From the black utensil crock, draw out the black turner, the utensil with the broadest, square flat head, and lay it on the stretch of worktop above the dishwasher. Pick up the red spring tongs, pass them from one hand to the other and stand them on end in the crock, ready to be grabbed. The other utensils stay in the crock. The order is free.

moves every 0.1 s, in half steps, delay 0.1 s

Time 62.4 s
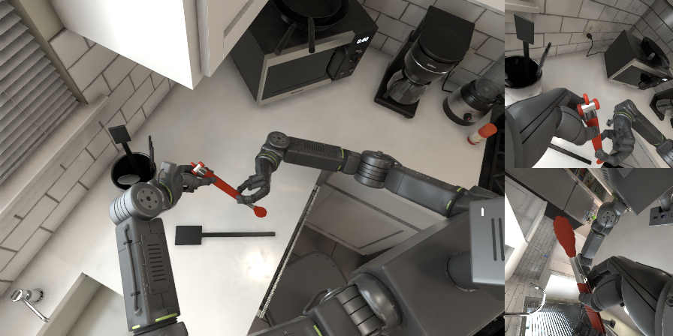C565 R510683311413496451545453424006t513531604i520551605m506549605r491536547l482535542e609695339 L492665315589541518541444428010t513472604i519449605m505449605r492466552l482467547e491637220

Lr500500498
hold
Lr500500498l500499498
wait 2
Rt500507497i500498499m499495497 Lt501483494r500499498l500499498
Rt501500500i500499500m500499500
Rt500499500i500501500m500501500
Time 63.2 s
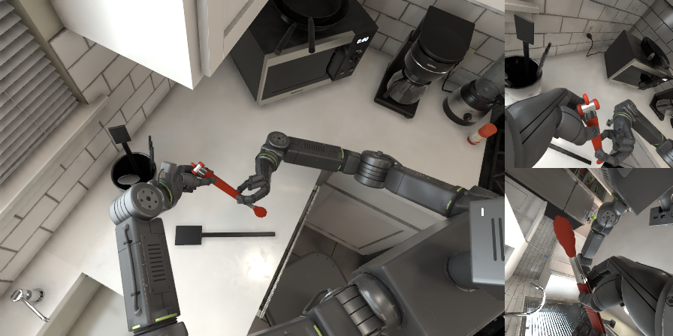C565 R510683311413496451545453424008t514530604i520551605m506549605r491536547l482535542e609695339 L492665315589541518541444428010t512471604i519449605m505449605r492466548l482465543e491637220

Rt500499500i500502500m500502500
Rt499499500i500503500m500502500 Lr499499500
Rt499498500i500504500m500503500
Rt499491500i500508500m500509500r500499503l500499503
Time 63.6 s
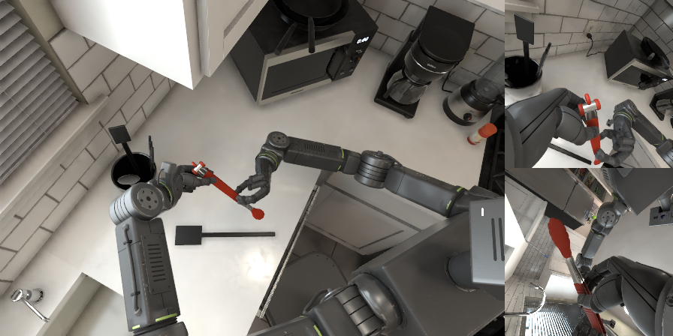C565 R510683311413496451545453424013t514527604i520554605m506551605r491536547l482535542e609695339 L492665315589541518541444428010t512472604i519449605m505449605r491465547l482465543e491637220

Rt499483499i500513500m500514500
Rt499483499m499513500r500498506l501498505 Lr500499499
Rt500490500r500500504l500499502
Rt500497500r500500502
